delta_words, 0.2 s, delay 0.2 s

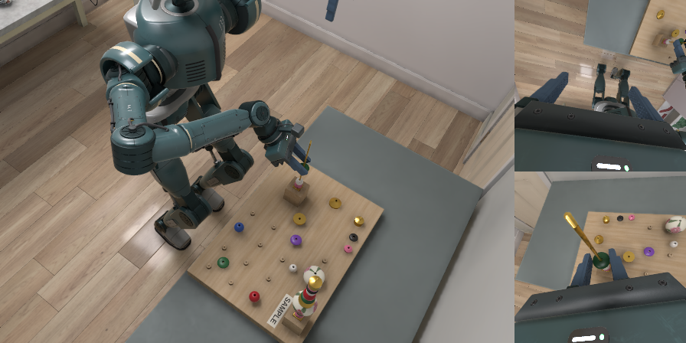R 190 923 663, 68 71 -17, -25 1 -97, 31. L 265 662 986, 0 100 0, -57 0 -82, 110. Base. Camera 1118, 6 82 57, 100 -7 0

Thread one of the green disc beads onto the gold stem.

R down 51 away 1 tipaway 0 open 10 L right 0 B500500500
